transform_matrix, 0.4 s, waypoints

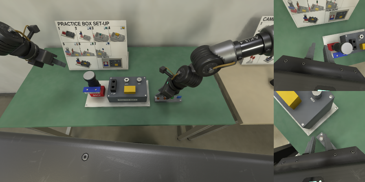R 445 -91 87, 17 38 -91, 91 -41 0, 27. L 482 401 229, 43 -13 -89, -30 -95 0, 27. Head 5 58. Camera 119 5 619, 52 4 -85, 8 -100 0
right matrix: 0.377 0.911 0.170 0.445 0.828 -0.413 0.379 -0.091 0.415 -0.002 -0.910 0.087; gripper: 0.027
left matrix: 0.850 -0.302 0.432 0.482 -0.271 -0.953 -0.135 0.401 0.452 -0.002 -0.892 0.229; gripper: 0.027
head: 0.080 1.018

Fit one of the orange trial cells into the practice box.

right matrix: 0.376 0.911 0.170 0.447 0.829 -0.412 0.378 -0.096 0.415 -0.001 -0.910 0.045
left matrix: 0.849 -0.304 0.432 0.482 -0.272 -0.953 -0.135 0.401 0.452 -0.003 -0.892 0.229
